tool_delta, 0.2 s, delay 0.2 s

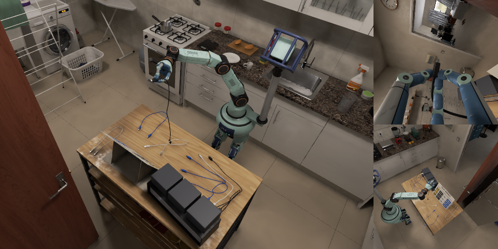R -104 889 1185, -28 5 -96, 19 98 -1, 5, tips 0 -13 146, 8 6 144, -2 8 143. Base. Camera 1574, 4 72 69, 100 -6 0

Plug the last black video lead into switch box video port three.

R496493500500498507510t500524485i476485481m519483483 B500500500
